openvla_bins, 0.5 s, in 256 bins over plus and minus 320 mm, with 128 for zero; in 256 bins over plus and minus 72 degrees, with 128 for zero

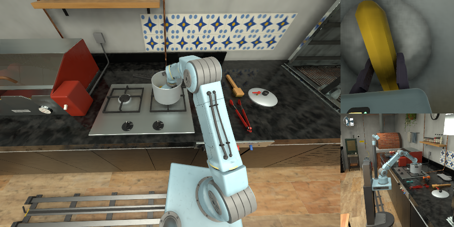R -5 -168 834, -12 37 92, 71 -62 34, 43. Base. Head 8 52. Camera 1567, 0 -61 -79

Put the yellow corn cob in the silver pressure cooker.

128 128 129 128 128 128 195 128 128 128 128 128
